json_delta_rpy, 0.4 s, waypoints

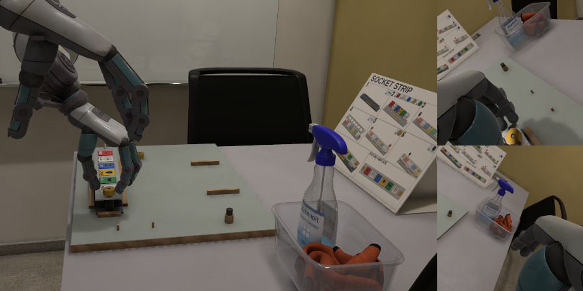R 613 -323 313, 0 0 -100, 100 0 0, 119, tips 21 -14 152, 30 130 154, 6 130 155. L 657 29 86, 0 -3 -100, -97 23 0, 32, tips 21 -32 153, 34 -84 155, 9 -84 155. Base. Camera 638 -946 487, 24 92 -31, 97 -24 5

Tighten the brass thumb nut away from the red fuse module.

{"right": {"position": {"x": 0.2, "y": -0.5, "z": -0.5}, "rotation": {"roll": 0.1, "pitch": 0.0, "yaw": 0.0}, "thumb": {"thumb_x": 0.0, "thumb_y": 0.1, "thumb_z": 0.0}, "index": {"index_x": 0.0, "index_y": -0.1, "index_z": 0.0}, "middle": {"middle_x": 0.0, "middle_y": -0.1, "middle_z": 0.0}}, "left": {"position": {"x": -0.2, "y": -0.7, "z": -0.9}, "rotation": {"roll": 1.0, "pitch": -0.2, "yaw": 49.7}, "thumb": {"thumb_x": 0.1, "thumb_y": 0.7, "thumb_z": 0.0}, "index": {"index_x": 0.0, "index_y": 0.2, "index_z": 0.0}}, "base": {"forward": 0.1, "left": 0.0, "turn_left": 0.0}}
